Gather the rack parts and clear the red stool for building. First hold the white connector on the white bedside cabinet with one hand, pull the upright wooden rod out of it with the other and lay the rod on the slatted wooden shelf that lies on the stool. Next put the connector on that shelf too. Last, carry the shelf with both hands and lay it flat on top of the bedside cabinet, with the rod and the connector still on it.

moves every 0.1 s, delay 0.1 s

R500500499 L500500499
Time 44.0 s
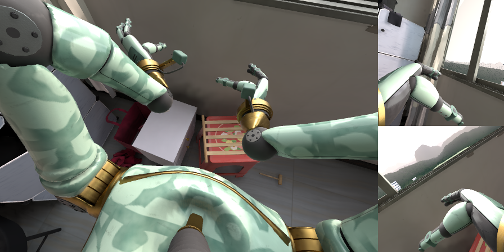C566 R533570319451529582587509548081t513490603i518589604m503590605e572524257 L476563344516528595586542473080t513510603i518411604m503411605e466517281 E518566

E490500
E468500
E443500
E431500
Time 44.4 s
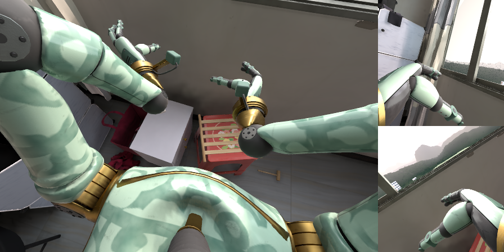C566 R527570321445529579583509555081t513490603i518589604m503590605e570524262 L468563342509528596588542479080t513510603i518411604m503411605e463517278 E514566

E442500
hold
hold
hold
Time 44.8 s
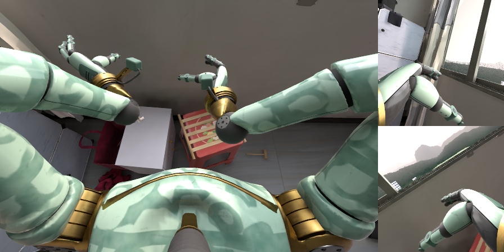C566 R507570324429529564569509572081t513490603i518589604m503590605e563524276 L445563331487528595591542500080t513510603i518411604m503411605e455517268 E501566

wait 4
Rm500499500
Ri498500500m500487500
Ri497500500m500460488
Ri496500500m501453471
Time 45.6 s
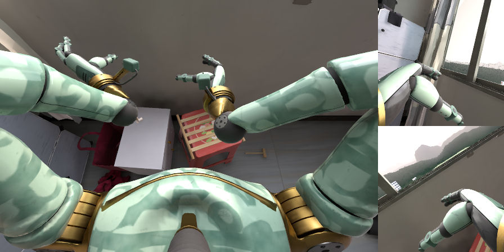C566 R507570324428529563568509573081t513490603i517589604m503587605e562524277 L444563330486528595591542501080t513510603i518411604m503411605e455517267 E500566

Rm502463460
Ri498500500m502483468
hold
hold
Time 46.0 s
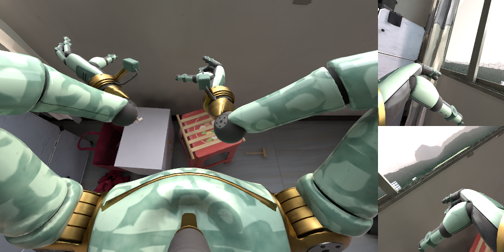C566 R507570324428529563568509573061t513490603i514589604m505538568e562524277 L444563330486528595591542501080t513510603i518411604m503411605e455517267 E500566

hold
Rm500500499 Le504500500
Le511499498
Le516498497
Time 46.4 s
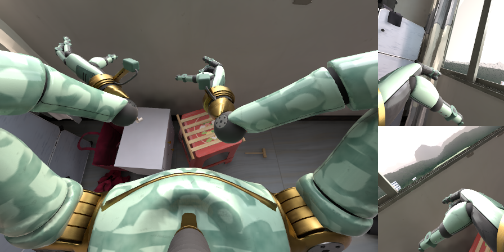C566 R507570324428529563568509573061t513490603i513589604m505537563e563524277 L444563330486528595591542501080t513510603i518411604m503411605e455517267 E500566

R498503500500499499500t500507501i500493501 L499499499500501500500t500493501i500507501m500507500e511498496
R491511502500496498500t500512501i500489501 L495498501499504499500t500488501i500512501m500512500e497497494
R483520505499492496500t500513501i500489501 L490497502499508497500t500488501i500513501m500512500e483496491
R475529509499488493500t500512500i500487500 L486497504499512495500t500488500i500511500m500512500
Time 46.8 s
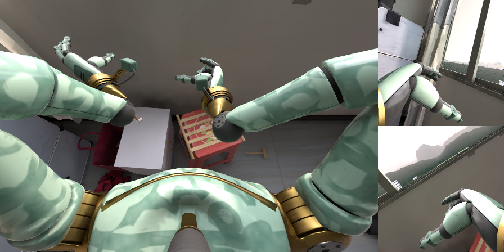C566 R505572325427530562566508574052t513495604i513582605m505537563e561525278 L443562331489529595591542498075t513504604i518418606m503416605e458515264 E500566

R470534510499486492500t500512500i500487500 L484497505498515494500t500489500i500511500m500512500
R469536510498485492500t500513500i500488500 L485498505498517494500t500488500i500511500m500512500e483497484
R470537511498485492500t500505500i500497500 L485499504498516494500t500496500i500501500m500501500e514495491
R470538511499484492500t501516498i501486498m500500498 L486499504498515495500t501483498i500509499m500505499e510497496
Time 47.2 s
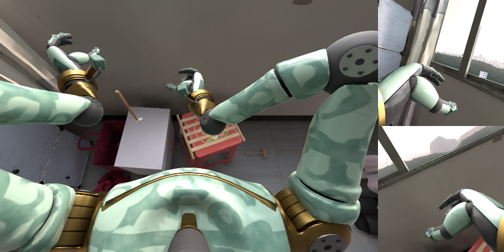C566 R493587329421540546551503586029t513510605i513567605m505537563e553533287 L438561333512531594591534477046t513491605i518432606m504431605e448514257 E500566

R470538511499484492500t500501500i500496500m499500500 L487501504498516495500t500497500i500503500m500504500e488502499
R469538512498485491500t500502500i499497500m500500501 L486504504498516494500t500495499i500505499m500503499e473505500
R468538511498485491500t500509498i500490498m500499500 L486507504497516494500t499504500i500499500m500502500e467508500
R468537511499484492500t499500500i499501500m501500500 L487508505498517495500i500499500e464512500
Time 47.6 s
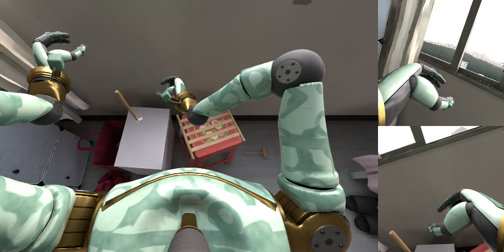C566 R478604334418551526530500595019t513517604i513560605m505537562e544545293 L432562335537532588586524455033t513482604i518437605m504436605e445514255 E500566

R472534510499486492500t500499500 L489509504498517495500e465516501
R479526508499490494500 L491511504498517495500e469517504
R487516505499493496500m499500500 L491512504498516495500e472519509
R495507501 L491514504498516495500e477520514
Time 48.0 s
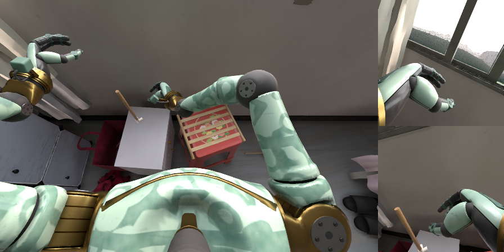C566 R466619338421560509510500599018t513518604i513560605m506537562e536557295 L428566337560530574574516434036t512485604i518436605m504436605e431519254 E500566

R500501499 L491515504498516495500e482522520
L491516504497517494500e486524524
L492516504497517494500e488526525
L492515504498516494500
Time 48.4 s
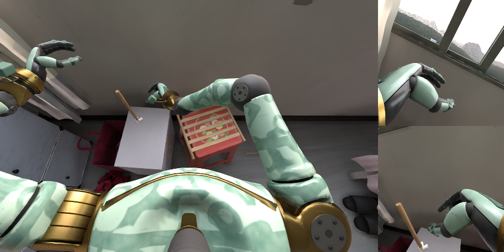C566 R465621338422562506507500600019t513517604i513561605m505536562e535559295 L424573339579527556556507417036t512485604i518436605m504436605e423528262 E500566

L493513503498514495500
L495510501498510496500
L497506500499507498500
hold
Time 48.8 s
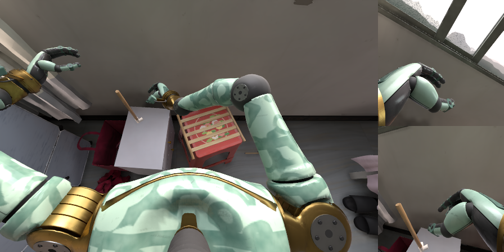C566 R465621338422562506508500600019t513517604i513561605m505536562e535558295 L421579340591521536537500407036t512485604i518436605m504436605e418539269 E500566

L501500499
hold
hold
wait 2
L503499497
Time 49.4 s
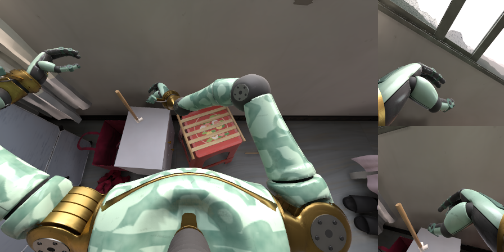C566 R465621338422562506508500600019t513517604i513561605m505536562e535558295 L420580340592521534535500406036t512485604i518436605m504436605e417541270 E500566

R502500498
hold
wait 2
R501500499
R501503499e499506500 L502503498e499507502
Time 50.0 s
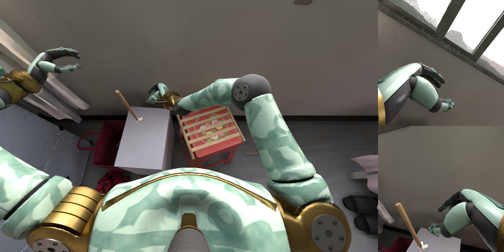C566 R465621338422562506508500600019t513517604i513561605m505536562e535558295 L420580340592521534535500406036t512485604i518436605m504436605e417541270 E500566

R501508499e499511500 L502508498e499512502
R501513499e499516500 L501512499e500518502
R501517499e498520500 L501517499e500522503
R501521499e498524500 L501521499e499525503
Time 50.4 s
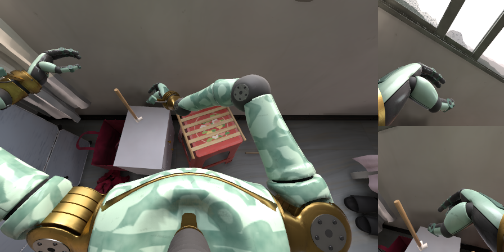C566 R465621338422562506508500600019t513517604i513561605m505536562e535559295 L420580340592521534535500406036t512485604i518436605m504436605e417541270 E500566

R501525499e498527500 L502525498e498527504
R501525499e498527500 L502524498e499527503
R501523499e498525500 L501522499e499526503
R501521499e498523500 L501521499e499525503
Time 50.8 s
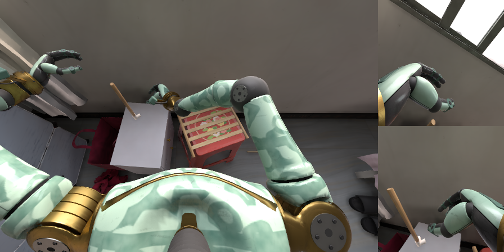C566 R465623338422562506508500600019t513517604i513561605m505536562e535560295 L420581340592521534535500406036t512485604i518436605m504436605e417542270 E500566

R501519498e499521500 L501519498e500523502
R501519498e499522500 L501519498e500523502
R501518499e499521500 L502518499e500523502
R501520500e498522500 L502519499e500524502
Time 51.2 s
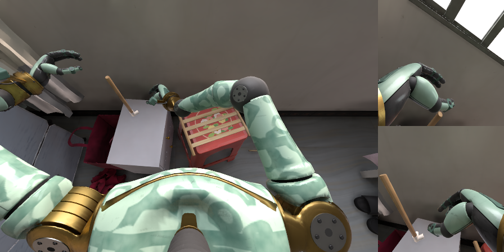C566 R465623338422562506508500600019t513517604i513561605m505536562e535560295 L420582340592521534535500406036t512485604i518436605m504436605e417542270 E500566

R501521499e498523500 L501521498e500525502
R501522499e499524500 L501521498e500525503
R501521499e499524500 L501521499e500525503
R501521499e499523500 L501521499e499525502
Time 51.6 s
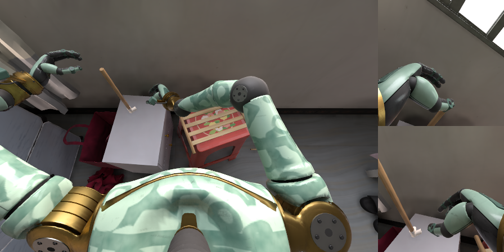C566 R465623338422562506508500600019t513517604i513561605m505536562e535560295 L420581340592521534535500406036t512485604i518436605m504436605e417542270 E500566

R501519499e498521500 L501519499e499523502
R501517499e498519500 L502516499e500521502
R501519499e499521500 L502518498e500523502
R501521499e499523500 L501521498e500525502
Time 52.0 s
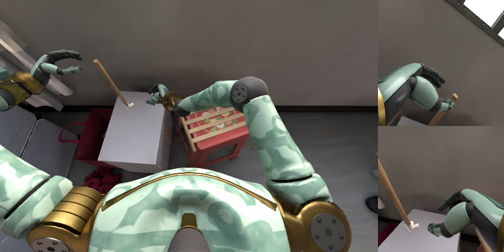C566 R465623338422562506508500600019t513517604i513561605m505536562e535560295 L420581340592521534535500406036t512485604i518436605m504436605e417542270 E500566

R501521499e499524500 L501522499e499526502
R501520499e499523500 L501520499e500525502
R501521499e498523500 L501520499e500524502
R501519499e498521500 L501518499e500523502
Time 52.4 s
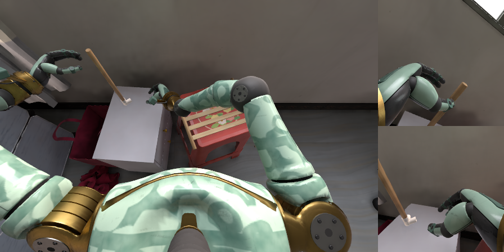C566 R465622338422562506508500600019t513517604i513561605m505536562e535560295 L420581340592521534535500406036t512485604i518436605m504436605e417542270 E500566

R501515499e499518499 L501515499e501521501
R501510499e499513499 L501510498e501515501
R501505499 Le500508501
L502501499
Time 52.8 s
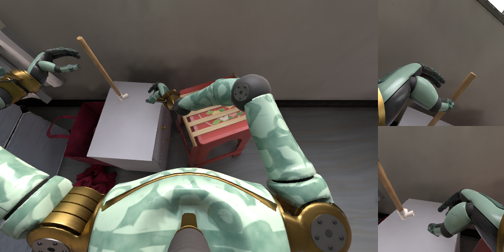C566 R465621338422562506508500600019t513517604i513561605m505536562e535558295 L420579340592521534535500406036t512485604i518436605m504436605e417541270 E500566

hold
hold
hold
L502499499
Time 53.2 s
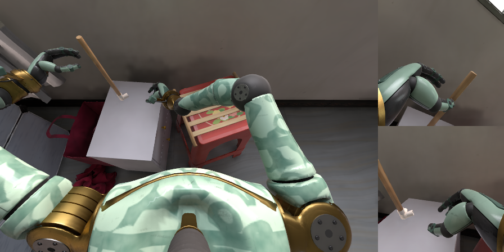C566 R465621338422562506508500600019t513517604i513561605m505536562e535559295 L420580340592521534535500406036t512485604i518436605m504436605e417541270 E500566

L507499501
L513499504
L515499505500500499500
L514500504
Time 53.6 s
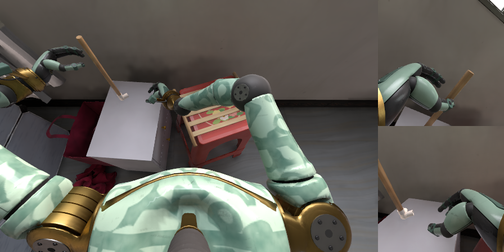C566 R465621338422562506508500600019t513517604i513561605m505536562e535559295 L424579342592521534535500406036t512485604i518436605m504436605e418540271 E500566

L512500503
L511499503
L511499503
L510500502
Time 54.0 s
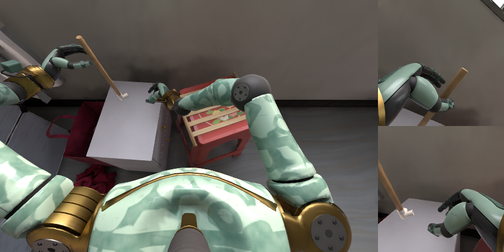C566 R465621338422562506508500600019t513517604i513561605m505536562e535559295 L429579344592520534535500406036t512485604i518436605m504436605e420539272 E500566

L506500500
hold
L501499499
Lt500496500i500504500m500504500
Lt500495500i500505500
Li500505500m500504500
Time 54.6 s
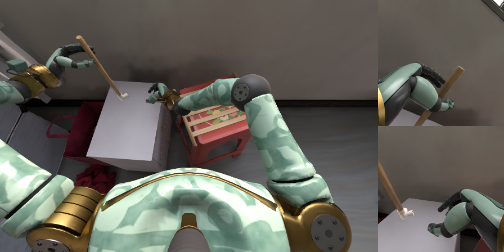C566 R465621338422562506508500600019t513517604i513561605m505536562e535559295 L431579344592520534535500406035t512485604i518437605m504437605e421538272 E500566

Lt500496500i500505500m500504500
Lt500497500i500505500m500504500
Lt500497500i500505500m500504500
Lt500497500i500505500m500504500
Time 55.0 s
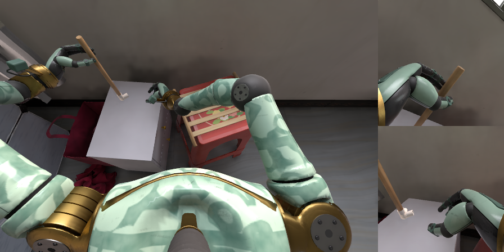C566 R465621338422562506508500600019t513517604i513561605m505536562e535559295 L431579344592520534535500406024t512479604i518443605m504442605e421538272 E500566

Lt500497500i500505500m500504500
Lt500496500i500505500m500504500
Li500505500m500504500
Lt500496500i500505500m500504500
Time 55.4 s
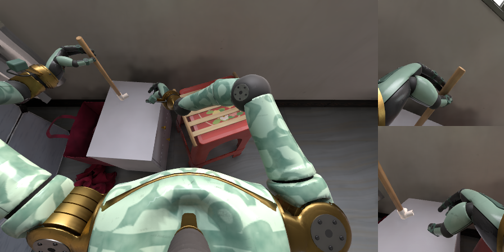C566 R465621338422562506508500600019t513517604i513561605m505536562e535559295 L431579344592520534535500406015t513476604i518449605m504447605e421538272 E500566

Lt500496500i500506500m500504500
Lt500496500i500506500m500504500
Lt500496500m500504500
Lt500496500m500505500
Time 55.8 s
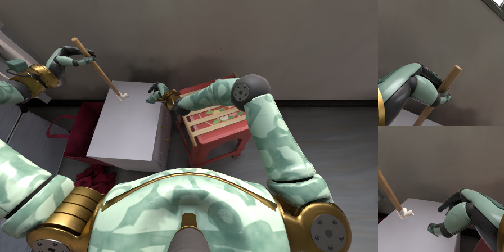C566 R465621338422562506508500600019t513517604i513561605m505536562e535559295 L431579344592520534535500406006t513472604i518455606m504452605e421538272 E500566

Lt500496500m500505500
Lt500496500m500504500
Lt500496500
Lt500495500
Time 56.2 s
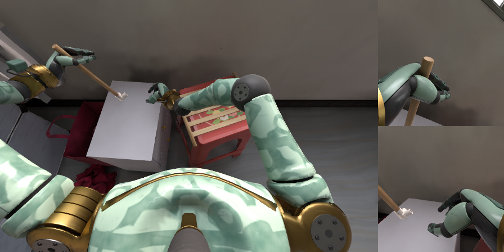C566 R465621338422562506508500600019t513517604i513561605m505536562e535559295 L431579344592520534535500406000t513468604i518458606m504457605e421538272 E500566

Lt500497499i500503499
Lt501493497i499506498m500503499
Lt500497499i500504499m500502500
Lt500496499
L502500499i500503499m500501500
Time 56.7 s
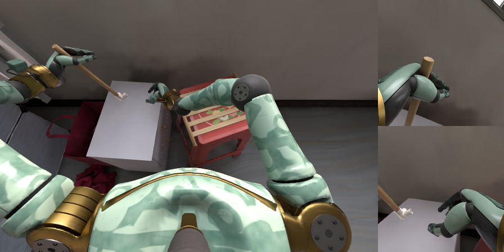C566 R465621338422562506508500600019t513517604i513561605m505536562e535559295 L431579344592520534535500406000t512466604i518458605m504459605e421538272 E500566

L506499501t501496499
L510499503t501497499i499502499
L512499504
L512500504
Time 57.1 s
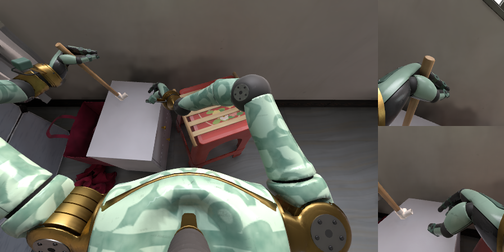C566 R465621338422562506508500600019t513517604i513561605m505536562e535559295 L433579346592520534535500406000t512466605i518459605m504459605e422538273 E500566

L512500504t501496499
L511499504
L510499503
L509499502
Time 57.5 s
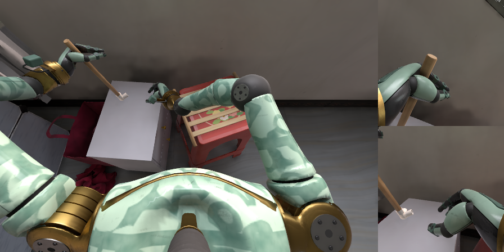C566 R465621338422562506508500600019t513517604i513561605m505536562e535559295 L438579348592520534535500406000t512467605i517460605m504459605e424537274 E500566

L507499501t501496498i501500500
L506499501
L506500501
L505500501
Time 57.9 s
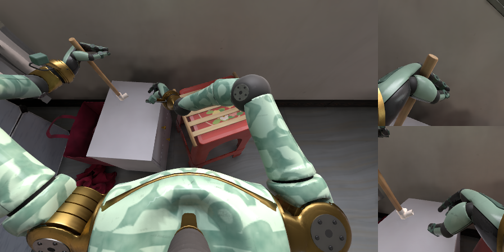C566 R465621338422562506508500600019t513517604i513561605m505536562e535559295 L441579349592520534535500406000t512467604i518460605m504459605e425536275 E500566

L504499501m500500499
L504499501
L504499500
hold
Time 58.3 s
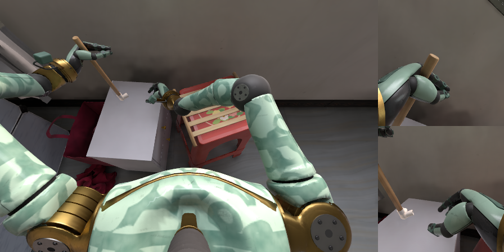C566 R465621338422562506508500600019t513517604i513561605m505536562e535559295 L442579350592520534535500406000t512467604i518460605m504459605e425536276 E500566

L502499499t500496499
hold
L501500499
hold
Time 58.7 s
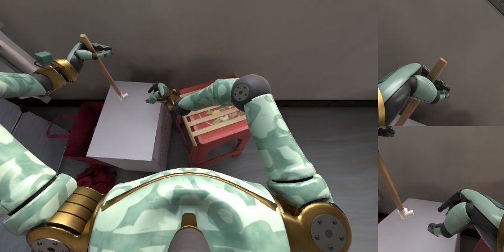C566 R465621338422562506508500600019t513517604i513561605m505536562e535559295 L443579350592520534535500406000t512467604i518460605m504459605e426536276 E500566

hold
hold
hold
L498499498t501492497i499503498m500502499
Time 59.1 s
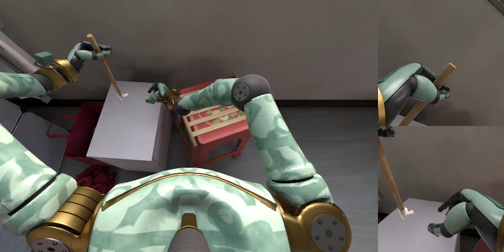C566 R465621338422562506508500600019t513517604i513561605m505536562e535559295 L443580350592520534535500406000t512467604i518460605m504459605e426536276 E500566

L495499498t502489496i499505498m500503499
L494499497
L495500497i499506497
L496500498t502489497i499508497
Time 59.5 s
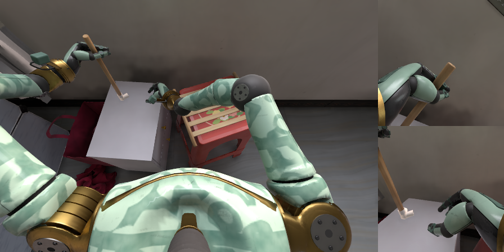C566 R465621338422562506508500600019t513517604i513561605m505536562e535559295 L440579349592520534535500406000t511465604i518461605m503460605e425537275 E500566

L497500498
L498499498
L498499498
L498499498i497507497m500503499
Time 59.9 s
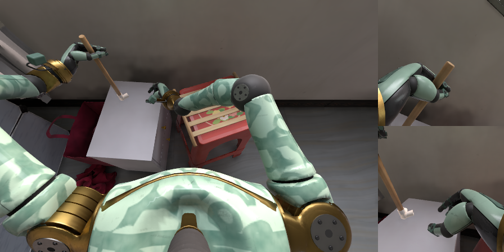C566 R465621338422562506508500600019t513517604i513561605m505536562e535559295 L439579349592520534535500406000t511464604i520462604m503460605e424537275 E500566

hold
L499499499t503490496
hold
L500500499
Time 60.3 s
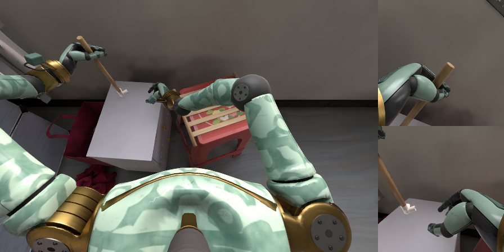C566 R465621338422562506508500600019t513517604i513561605m505536562e535559295 L438579349592520534535500406000t511464604i519461604m503460605e424537275 E500566

Li498508496
hold
Li497507497
Lt502495499i497499500m501501499
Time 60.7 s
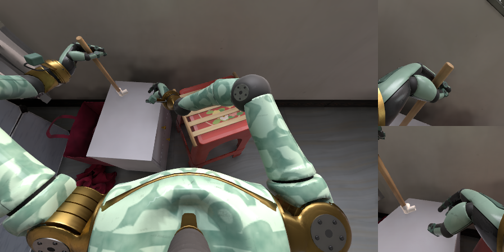C566 R465621338422562506508500600019t513517604i513561605m505536562e535559295 L438579349592520534535500406000t512463604i520463604m503460605e424537275 E500566

L502497498500499500500
L502496498499497500500
L503496499498496499500t503494498i500502499
L503497499497496499500
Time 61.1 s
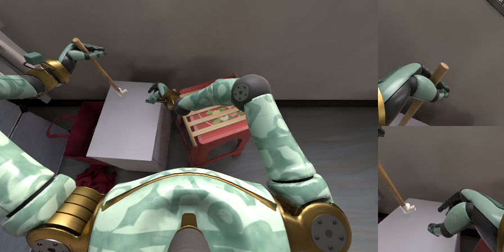C566 R465621338422562506508500600019t513517604i513561605m505536562e535559295 L438579349591521536538498407000t510465604i518461604m503459605e424536274 E500566

L503498498497496499500t503495498i500501499
L503498498497496499500
L503498499497496499500t503494498
L502499499497496500500t503493498i499502499
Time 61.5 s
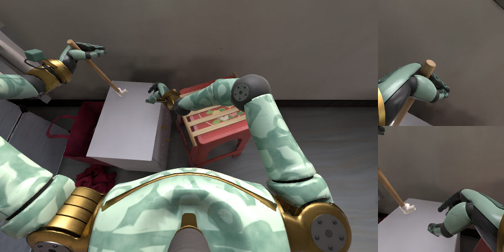C566 R465621338422562506508500600019t513517604i513561605m505536562e535559295 L439578348589521541543493410000t510465604i518462604m504459605e426533273 E500566

Lt503495499i499501500m500501499
Lt502498500i500498501
Lt502498499
L502499499m500501500
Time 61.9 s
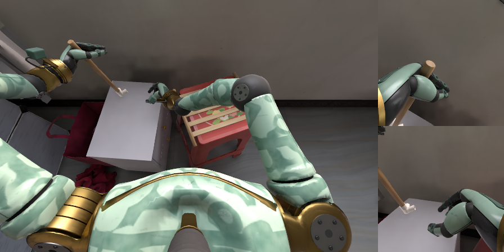C566 R465621338422562506508500600019t513517604i513561605m505536562e535559295 L439578349588522543546492411000t510465604i518460605m503458605e427532272 E500566

hold
Lt501498499i500501499
Lm500501499
L501501503501500500500t501500500i501499500m500499500
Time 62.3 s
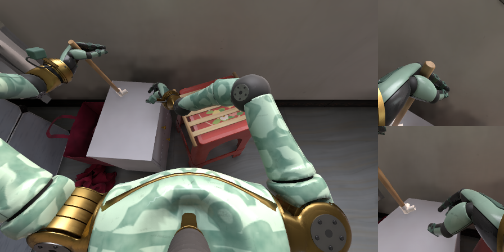C566 R465621338422562506508500600019t513517604i513561605m505536562e535559295 L439578349588522543546492411000t511465604i518459605m503458605e427531272 E500566

L502502506503500501500t501504500i501494501m500495500
L503502507504501501500t501506501i501492501m500493500
L503501507503501501500
L502501506503500501500i499496500
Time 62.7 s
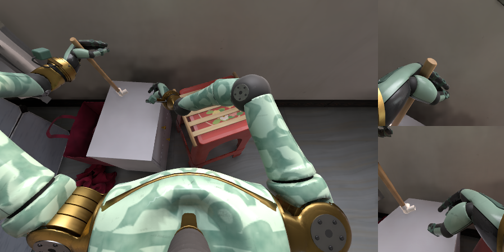C566 R465621338422562506508500600019t513517604i513561605m505536562e535559295 L440578351588521543545496411002t512468604i519453606m503453605e427534274 E500566

L503502505503500501500
L502501504502501501500
L502501503501501501500t501500500i499500500
L502500503501500501500
